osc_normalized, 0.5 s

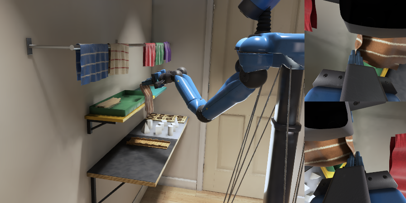R 680 -311 1206, 96 12 -26, 27 -1 96, 7. L 683 -213 1202, 95 -18 -27, -27 1 -96, 3. Base. Camera 213 1439 1468, 24 -95 -22, -97 -25 2

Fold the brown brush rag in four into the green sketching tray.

[0.202, -0.007, -0.025, -0.004, -0.078, 0.003, 0.99, 0.204, -0.006, -0.020, -0.005, -0.073, -0.010, 1.00, 0.000, 0.000, 0.000]
